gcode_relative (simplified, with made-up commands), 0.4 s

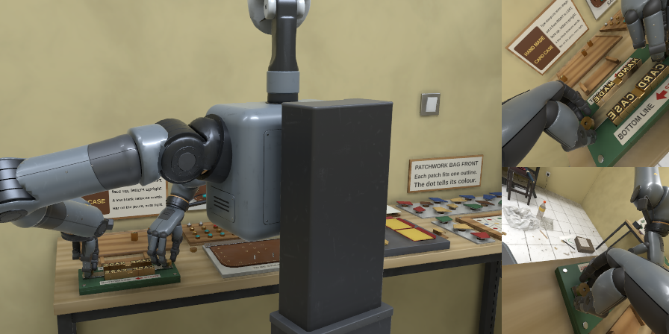R 445 80 44, 0 3 -100, -41 91 3, 27, tips 17 25 124, 25 68 124, 6 69 125, -13 40 67. L 495 274 43, 2 -1 -100, -90 44 -2, 27, tips 17 -25 124, 26 -69 125, 6 -69 125, -13 -40 66. Base. Camera -795 634 578, 82 -54 -21, -55 -83 0

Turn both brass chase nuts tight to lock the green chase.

T1 G91 G1 X-1.9 Y1.2 Z-0.9 A0.0 B-0.1 C26.5 S18.2
T1 M100 (thumb) 0.1 2.4 0.0
T1 M100 (index) 0.2 -3.6 0.0
T1 M100 (middle) 0.0 -6.7 0.1
T2 G91 G1 X3.1 Y-0.4 Z-0.9 A-0.3 B-0.2 C26.6 S18.0
T2 M100 (thumb) 1.0 -0.3 0.6
T2 M100 (index) -1.0 9.9 -0.9
T2 M100 (middle) 0.0 6.7 0.1
